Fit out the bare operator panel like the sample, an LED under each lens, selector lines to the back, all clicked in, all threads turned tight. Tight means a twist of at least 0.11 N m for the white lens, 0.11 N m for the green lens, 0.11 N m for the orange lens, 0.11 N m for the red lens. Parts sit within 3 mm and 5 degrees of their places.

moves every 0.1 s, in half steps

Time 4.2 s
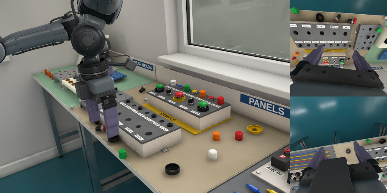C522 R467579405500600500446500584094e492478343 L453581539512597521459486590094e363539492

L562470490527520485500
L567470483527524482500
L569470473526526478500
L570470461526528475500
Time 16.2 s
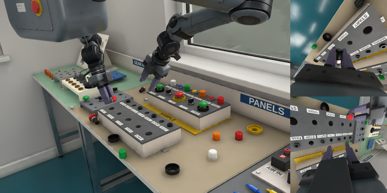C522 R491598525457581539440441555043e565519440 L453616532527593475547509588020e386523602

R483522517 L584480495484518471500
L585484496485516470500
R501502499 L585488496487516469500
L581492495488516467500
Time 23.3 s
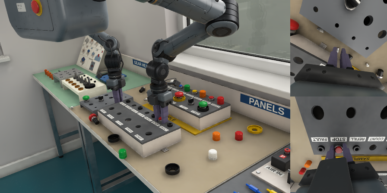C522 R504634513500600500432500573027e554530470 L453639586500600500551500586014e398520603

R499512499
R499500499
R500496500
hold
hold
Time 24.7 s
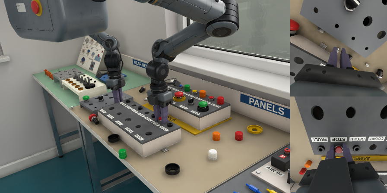C522 R504634513500600500433500574027e554530470 L452639587500600500551500586014e398520603

hold
hold
hold
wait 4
R500504500
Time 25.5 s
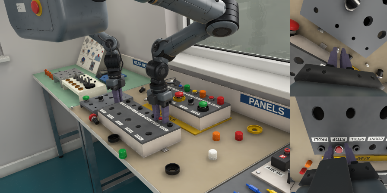C522 R504633512500600500433500574038e554530470 L452639587500600500551500586014e398520603

hold
hold
hold
R500480500 L501500501500512500511
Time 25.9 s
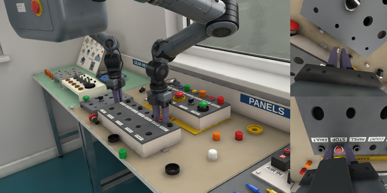C522 R504634512500600500433500574038e554530470 L452639587500600500551500586014e398520603

R500460500 L503500503500524500500
R503452500 L506500503500528500500
R501458499 L506500503500528500500
R500474500 L506500503501528501500
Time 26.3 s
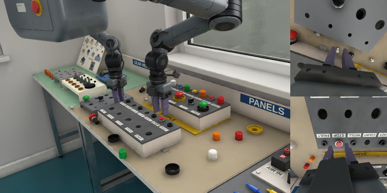C522 R504625512500600500433500574038e556526470 L453639587500600499567500574025e400519603

L504500504501526501500e516490502
L501500501500516500500
hold
hold
L500500500
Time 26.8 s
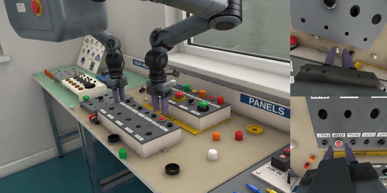C522 R504624512500600500433500574038e556526470 L454639588500600500576500566025e402518603

hold
hold
L499500499500490500496
L496500496500478500500
L494500494500472500500
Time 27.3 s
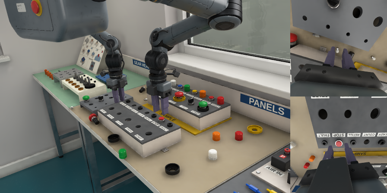C522 R504624512500600500433500574038e556526470 L453639587500600500572500570025e401519603

L496500496500474500500
L497500497500484500500
hold
hold
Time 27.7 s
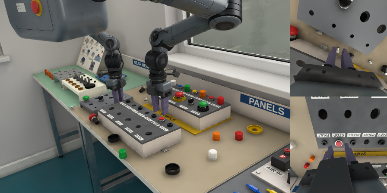C522 R504624512500600500433500574038e556526470 L453639587500600500560500580021e400520603

L499514501500500500500
L499528501
L499534499
L501532499
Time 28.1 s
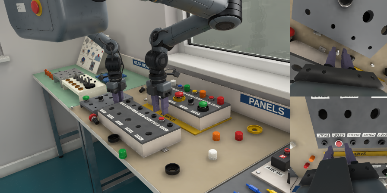C522 R504624512500600500433500574038e556526470 L452644587500600500560500580021e401523602

L501528501
L500524500500500500479e511510495
L500518500
L500510500
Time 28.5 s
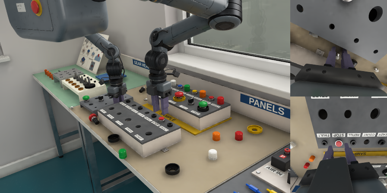C522 R504624512500600500433500574038e556526470 L453649587500600500560500580021e403525600

L500504500
L500502500
hold
hold
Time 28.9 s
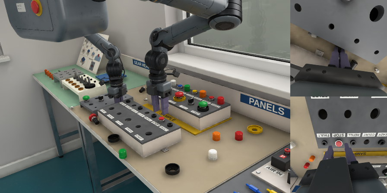C522 R504624512500600500433500574038e556526470 L453650587500600500560500580008e403526600

hold
hold
R496484507510498510489 L500478500
R490466513518498519500 L500452500
R493458515522498523500 L504430496494500494500
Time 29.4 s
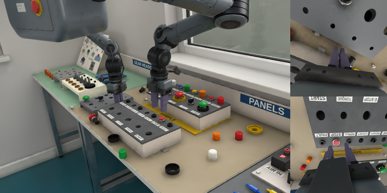C522 R502619514491599508432488573038e559524464 L453643586501600499560500580008e401523602

R491458520523496525500 L507418490489502488500
R488458520523496525500e521480430 L518412475483502483500e450452517
R488458520523496525500 L531412454479504478500e450456512
R491458520523498525500 L545422435478506474500e460474505
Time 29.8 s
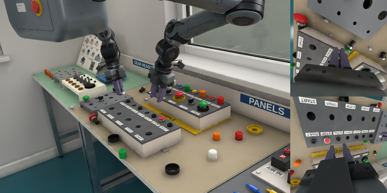C522 R500611518475594523434466567027e564520449 L457626581513599489562501579008e390513605

R490458521523498525500 L551436423477504473500e473488501
R488458522525496523500 L556450414475504474500
R487460527525496523500 L559460411478504474500
R485466531525498523500 L561472408478504474500
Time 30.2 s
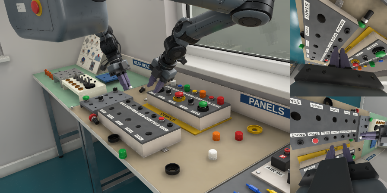C522 R498602523458582538441443557027e565519437 L469614563531591472565502576008e387513605

R481474532524498522500 L563478407477504473500
R478496529517498517500 L560484407478504471500e516536490
R478516524508500509500 L556490414481504474500e520538489
R486516514504500504500 L547496428483502480500e521538488
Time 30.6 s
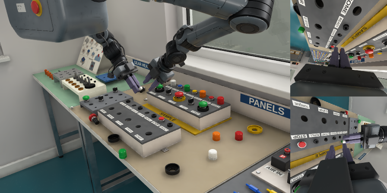C522 R493601530448571548448429548027e564523435 L483610541548576456568501574008e390521603

L535500447488502484500e516532488
L519502471493500490500e507518493
Le501504499
hold
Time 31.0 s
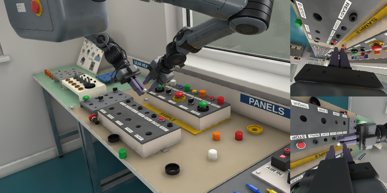C522 R493601530448570548449429548027e564524436 L487610535552571452568500574008e393525601

hold
hold
L500500500
R499500501
R493506504
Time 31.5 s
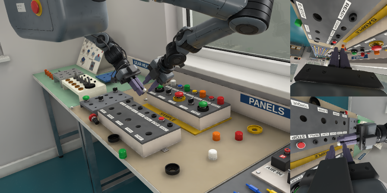C522 R493601530448570548449429548027e563524436 L487610535552571452568500574008e393525601

R488514508499500499500
R487516510
R490516510
R491514508
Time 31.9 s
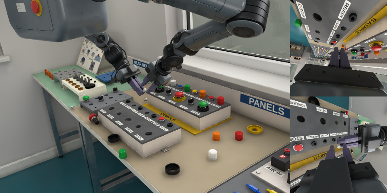C522 R490604532448571547448430548027e562526439 L487610535552571452568500574008e393525601

R493510507501502499473
R494508506
R493506504500500500500
R497504503
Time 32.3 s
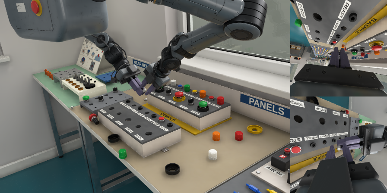C522 R489606533449571548448430549027e562528441 L487610535552571452568500574008e393525601

hold
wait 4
L500500500500500500514
hold
hold
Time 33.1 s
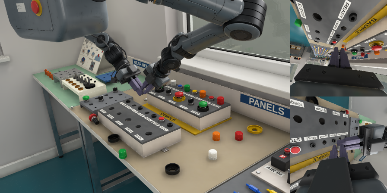C522 R489606533448571548448430548011e562528441 L487610535552571452568500574008e393525601

hold
hold
hold
L494492506
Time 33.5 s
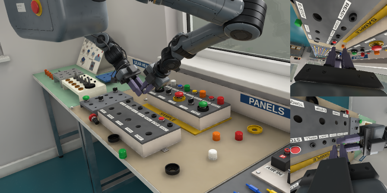C522 R489606533449571548448430549011e562528441 L487610535552571452568500574022e393525601

L483476517
R507502490496500496500 L468466530503502503513
R519506471486502488500 L454466541508504506500
R532510453478502480500 L441482551515506510500
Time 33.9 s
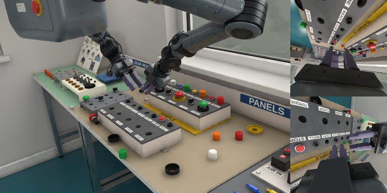C522 R490607531451574546446432551011e562527440 L482605540551573453568499573035e385518603

R539514446475502477500e513468507 L428510558521506516500
R539520443474502475500 L421532562526508519500
R539524443472504474500 L421544562529510522500
R537528443474504473500 L421550559528510523500e491484503
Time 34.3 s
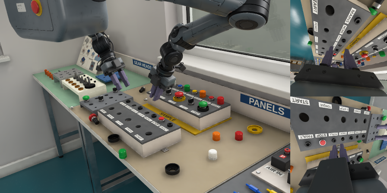C522 R499611518468590530437456564011e564521442 L463609554537587467573495568035e377512604

R538530447474502473500 L425556558526510522500e500488503
R537536448472502474500 L428560558528512523500e504500502
R535540450475504474500 L428564555526512525500e511510500
R529544455477504475500 L434568549525510523500e521516499
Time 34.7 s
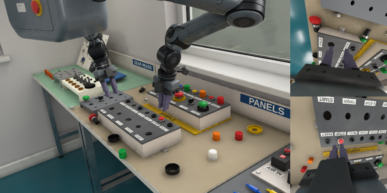C522 R508618506488598512432482572011e564521448 L447622567519597483579496561035e378512604

R525546462477504475500 L438574545525510523500
R518534475482502481500 L451568539522510520500
L464556529517508517500
R503502497 L478538515511504512500
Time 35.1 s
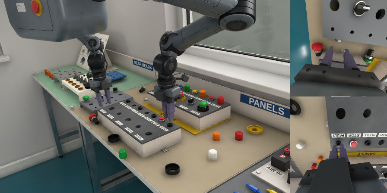C522 R511625501500600500433500574011e561524456 L436637576503600497584499554035e384517603

L493516507506502506500
hold
hold
hold
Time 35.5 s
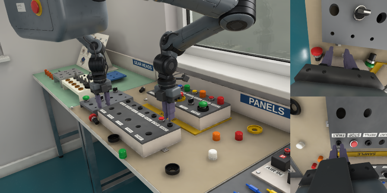C522 R512625501500600500432500574011e561524456 L435639577500600500585500553035e386519603

R497506497499500501500
R496512498 L500500500
R497518500
R499520499
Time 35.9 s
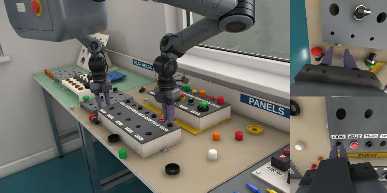C522 R511628501500600500433500574011e561526457 L435639576500600500584500553035e386519603

R499520499
R499522499
R497520500
R497524500
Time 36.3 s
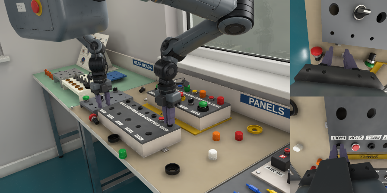C522 R511630501500600500432500574011e560527456 L435639576500600500584500554035e386518603

R499526499
hold
hold
hold
R497508500
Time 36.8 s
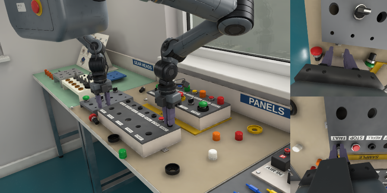C522 R511631501500600500432500574011e560527456 L435639576500600500584500554035e386519603

R499498499
hold
R499496499
hold
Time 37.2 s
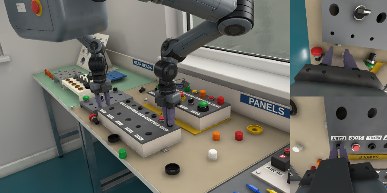C522 R511631501500600500433500574011e560527456 L435639577500600500584500554035e386519603

hold
R497498500499500501511
R497500500
hold
hold
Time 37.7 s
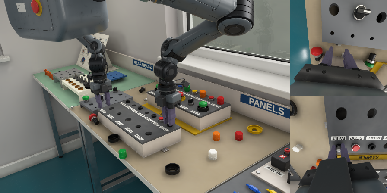C522 R511631501500600499433500574022e560527456 L435639576500600500584500554035e386518603

hold
hold
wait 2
R500496500 L497508500
R501488499 L497516500
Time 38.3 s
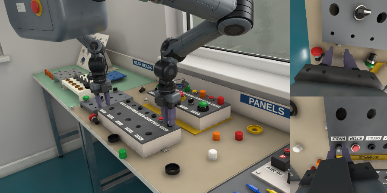C522 R511631501499600499433500574022e560527456 L435639576500600500584500554035e386519603

R501480499 L497528500
R500474500 L499538499
R500470500 L499538499e517518495
R500472500 L500532500500500500465
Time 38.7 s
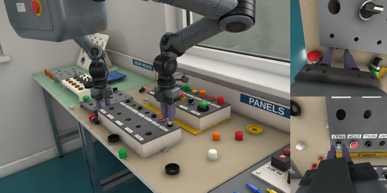C522 R511626500499600499432500574022e561525456 L434646576500600500584500554035e388523602

R501478501 L501520501
R500486500 L500512500
R500494500
R500498500
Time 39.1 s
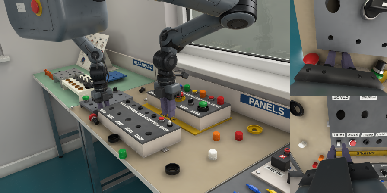C522 R511622500499600499433500574022e562523456 L434650577500600500584500554022e390524601

hold
hold
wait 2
L500496492
L502492484
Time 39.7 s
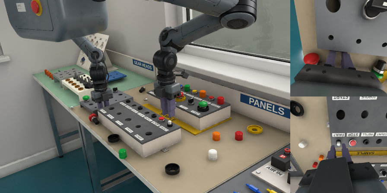C522 R511622501499600499433500574022e562523456 L434650576500600500584500554022e390524601

L503494483
L502498484500500500511
L500504483
L500508483
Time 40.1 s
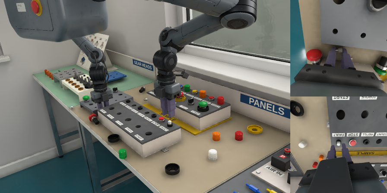C522 R511622501499600499433500574022e562523456 L435649572500600500584500554022e390525601

L502506490
hold
hold
hold
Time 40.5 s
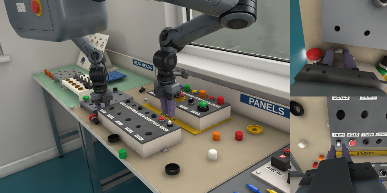C522 R511622501499600499433500574022e562523456 L435650571500600500584500554033e391526601

hold
hold
L500478500
L500456500500502500489
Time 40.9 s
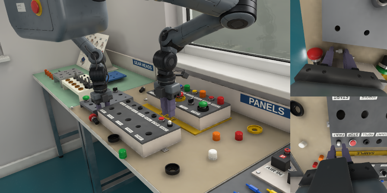C522 R511622500499600499433500574022e562523456 L435648571500600500584500554033e390525601

L499450501500514500500
L497454500500526500500
L494454497500534500500e497466511
L492456497500536500500e493468510
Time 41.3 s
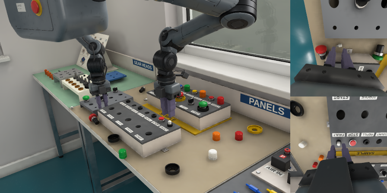C522 R511622500499600499433500574022e562523456 L434637571500600500592500538022e387518603

L486464494500534500500e479480504
L478474491500536500500e468492498
L485486493500554500500e484494498
L494496497500574500500e497496500
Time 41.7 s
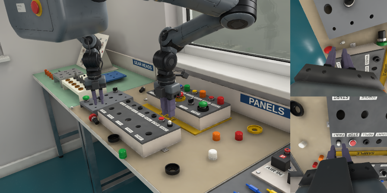C522 R511622500499600499433500574022e562523456 L431631569500600500600500507022e383515604

L501500501500582500500e496504498
L500500500500584500500
L500500500500584500500
L501500501500580500500e499502499
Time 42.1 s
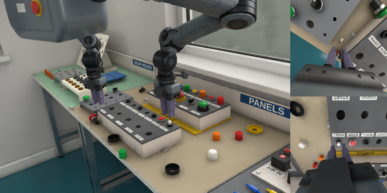C522 R511622500499600499433500574022e562523456 L431631569500600500584500446022e383514604

L500500500500550500500
hold
hold
L501500501
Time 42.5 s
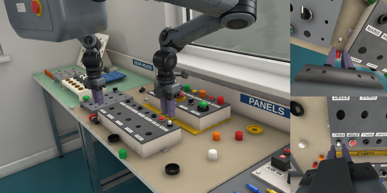C522 R511622501499600499433500574022e562523456 L431631569500600500570500429022e382515604

hold
hold
L500500500500500500493
hold
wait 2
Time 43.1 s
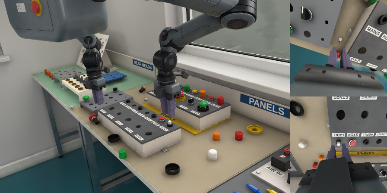C522 R511622501499600499433500574022e562523456 L431631569500600500570500429015e382515604

hold
L504506496500494500500
L506516492500488500500
L504534493
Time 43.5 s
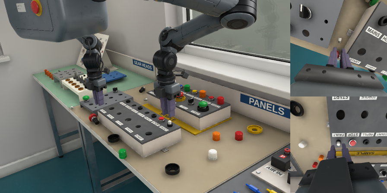C522 R511622501499600499433500574022e562523456 L432633569500600500573500432015e383516603

L501550499
L499554501
L500550500
L500544500
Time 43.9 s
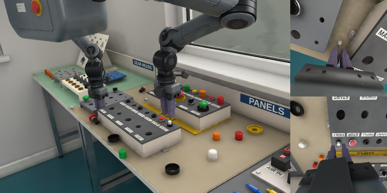C522 R511622501499600499433500574022e562523456 L432643568500600500574500433015e387523602

L500538500500500500485
L500524500
L500512500
hold
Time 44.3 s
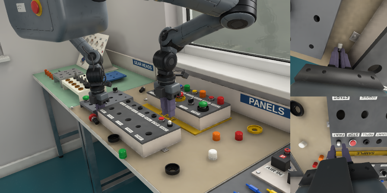C522 R511622501499600499433500574022e562523456 L432650568500600500574500433009e388526600

hold
hold
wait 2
R494484511504492510505 L499480501
R490466524507484521500 L500454500
